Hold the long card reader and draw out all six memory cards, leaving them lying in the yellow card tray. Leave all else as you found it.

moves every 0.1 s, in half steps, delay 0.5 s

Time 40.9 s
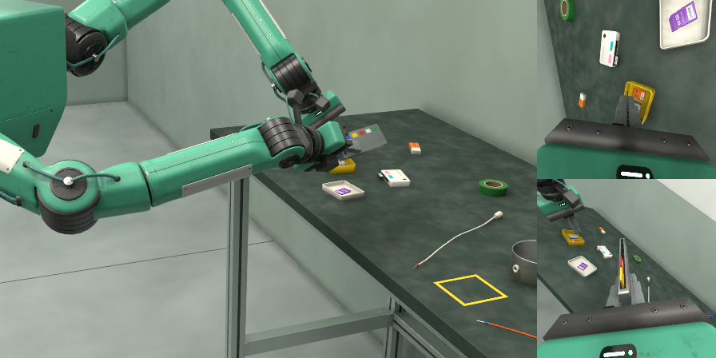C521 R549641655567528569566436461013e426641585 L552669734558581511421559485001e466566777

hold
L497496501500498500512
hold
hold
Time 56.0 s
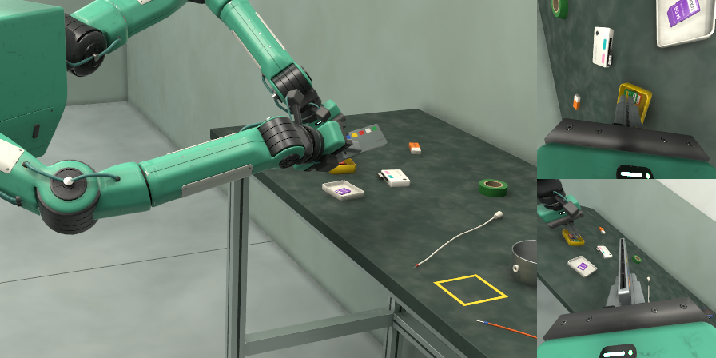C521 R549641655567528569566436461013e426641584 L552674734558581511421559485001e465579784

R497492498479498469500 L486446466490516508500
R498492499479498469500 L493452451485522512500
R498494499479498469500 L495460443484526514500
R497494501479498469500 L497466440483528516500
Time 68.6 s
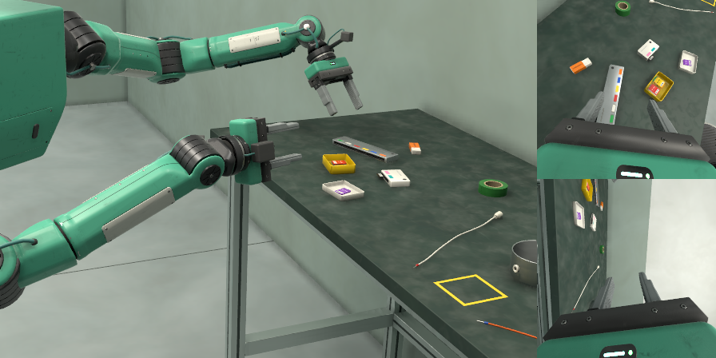C521 R521629631578502563487403518046e401661554 L555654769543577453426500433080e442635798

hold
hold
L498496496
hold
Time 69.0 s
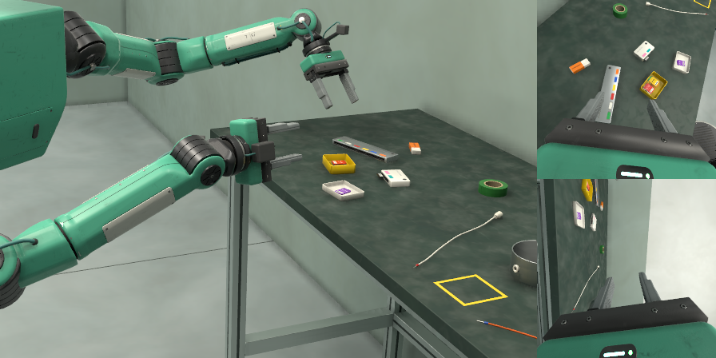C521 R521629631578502563487403518046e401661554 L553652769542577453426500433080e440635799

hold
hold
hold
hold
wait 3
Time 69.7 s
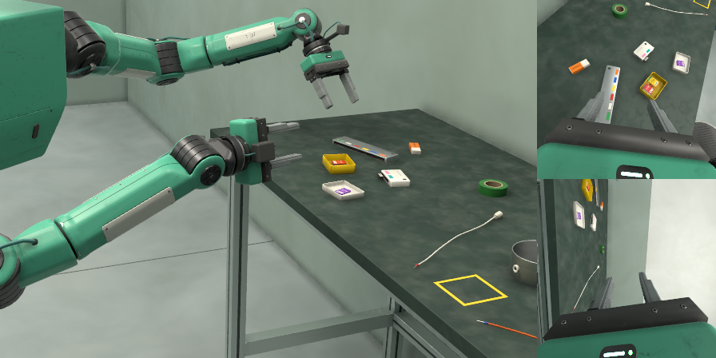C521 R521629631578502563487403518046e401661554 L553651768542577453426500433080e440635799

hold
hold
hold
hold
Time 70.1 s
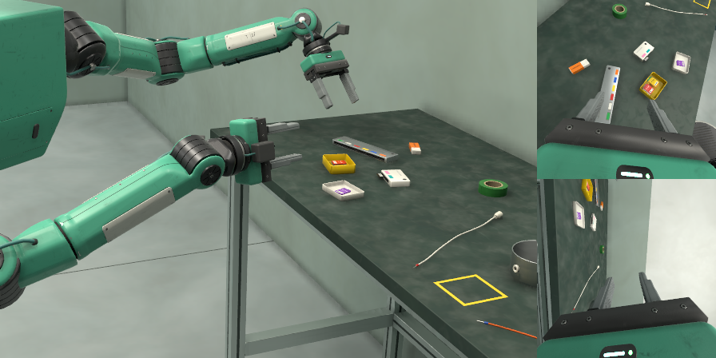C521 R521629631578502563487403518046e401661554 L553651768542577453426500433080e440635799

hold
hold
hold
hold
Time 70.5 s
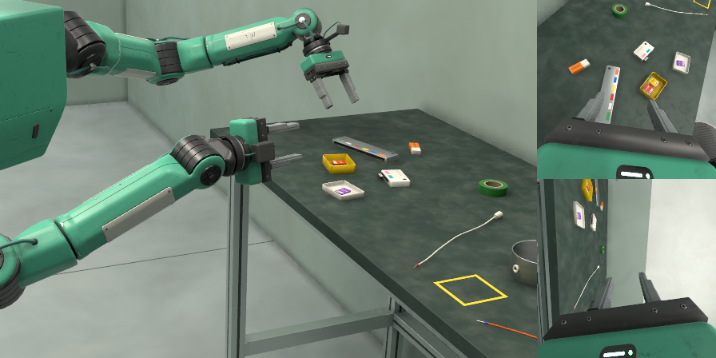C521 R521629631578502563487403518046e401661554 L553651768542577453426500433080e440635799

done
